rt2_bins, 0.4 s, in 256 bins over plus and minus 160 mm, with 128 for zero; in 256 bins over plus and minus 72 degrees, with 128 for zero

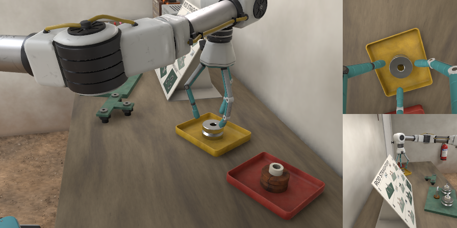R 617 -459 66, 0 0 -100, 70 -71 0, 71, tips 0 -42 199, 37 21 199, -36 21 199. Base. Camera 72 -1002 465, 53 71 -46, 80 -60 0

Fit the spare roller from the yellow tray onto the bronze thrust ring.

0 130 129 115 128 128 128 150 128 128 128 128 128 128 128 128 128 128 128 128
